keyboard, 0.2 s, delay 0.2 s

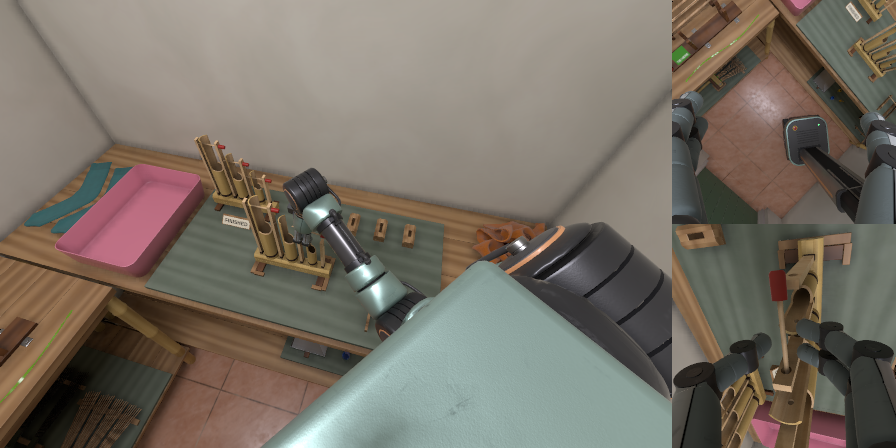R -74 644 487, -7 95 30, -31 27 -91, 20, tips 0 -19 146, 12 18 147, -12 18 147. L -519 157 -55, -9 90 43, 87 -14 47, 126, tips 0 75 145, 12 -74 147, -12 -74 147. Base. Head -38 52. Camera 877, 0 78 62, 100 0 0

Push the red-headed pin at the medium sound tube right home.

R> d12 f2 s3 q1 j1 z2
